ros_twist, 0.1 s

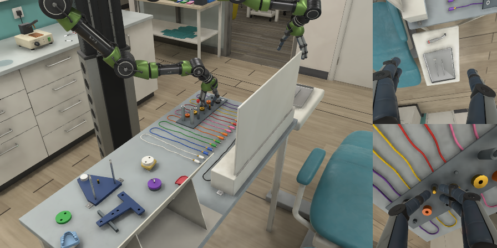R 292 385 37, 0 0 -100, -17 -99 0, 16, tips 0 -17 146, 12 16 147, -12 16 146. L 473 758 294, -1 0 -100, -99 -10 1, 126, tips 0 75 145, 12 -74 147, -12 -74 147. Base. Camera 1492 -518 909, -71 44 -55, 55 83 -3

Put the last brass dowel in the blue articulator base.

right_twist: {linear: {x: 0.000, y: 0.000, z: 0.000}, angular: {x: 0.00, y: 0.00, z: 0.00}}
right_gripper: {position: 0.006}
right_thumb: {thumb_x: 0.000, thumb_y: 0.000, thumb_z: 0.000}
right_index: {index_x: 0.000, index_y: 0.000, index_z: 0.000}
right_middle: {middle_x: 0.000, middle_y: 0.000, middle_z: 0.000}
left_twist: {linear: {x: 0.000, y: 0.000, z: 0.000}, angular: {x: 0.00, y: 0.00, z: 0.00}}
left_gripper: {position: 0.126}
left_thumb: {thumb_x: 0.000, thumb_y: 0.000, thumb_z: 0.000}
left_index: {index_x: 0.000, index_y: 0.000, index_z: 0.000}
left_middle: {middle_x: 0.000, middle_y: 0.000, middle_z: 0.000}
cmd_vel: {linear: {x: 0.000, y: 0.000}, angular: {z: 0.00}}
